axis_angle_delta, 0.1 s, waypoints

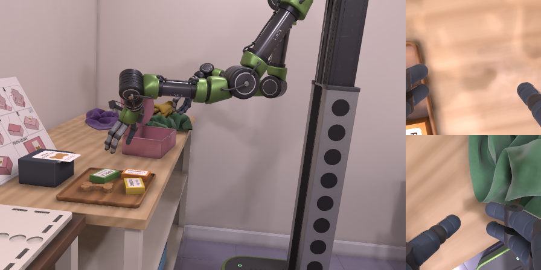R 520 -306 114, 41 4 -91, -52 -81 -27, 26, tips 0 -22 146, 12 21 147, -12 21 147. L 636 287 81, 32 -10 -94, -29 -96 0, 93, tips 0 55 146, 12 -54 147, -12 -54 147. Base. Camera 310 1495 414, 4 -97 -22, -99 -6 8

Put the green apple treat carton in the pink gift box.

right position: 0.0 -0.3 -0.1; gripper: 2.5; thumb: 0.0 0.0 0.0; index: 0.0 0.0 0.0; middle: 0.0 0.0 0.0
left position: 0.0 -0.3 0.1; gripper: 9.3; thumb: 0.0 0.0 0.0; index: 0.0 0.0 0.0; middle: 0.0 0.0 0.0
base: 0.0 2.8 0.0
